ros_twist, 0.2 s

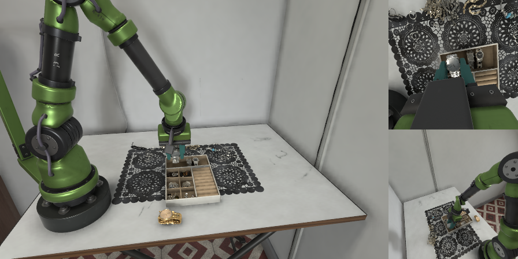R 290 -97 779, 25 24 -94, 70 -72 0, 32. Camera -150 -517 1156, 72 55 -43, 61 -79 -1

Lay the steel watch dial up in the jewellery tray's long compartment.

twist: {linear: {x: 0.008, y: -0.007, z: -0.051}, angular: {x: -0.04, y: 0.01, z: 0.05}}
gripper: {position: 0.027}
